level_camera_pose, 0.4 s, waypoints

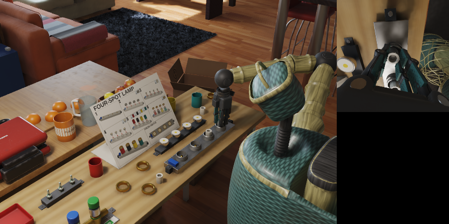R 247 1048 1564, 0 100 0, 48 0 -88, 24. Base. Camera 1120, 0 54 84, 100 1 0
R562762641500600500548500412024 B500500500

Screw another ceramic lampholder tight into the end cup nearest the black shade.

R562762641501600500545500411041
